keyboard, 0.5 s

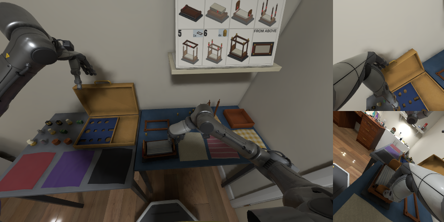R 39 556 312, -11 99 -1, -99 -11 -12, 0, tips 17 40 134, 17 61 135, 7 49 68, -11 47 60. L -357 259 459, 0 100 0, 7 0 -100, 104, tips 9 10 133, 25 -112 135, 7 -113 135, -11 -113 131. Base. Head -4 45. Camera 631, 0 71 70, 100 0 0

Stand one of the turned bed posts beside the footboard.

R> z9 thumb -1 -8 0 index -1 7 0 middle 0 -4 8 ring 0 -3 10
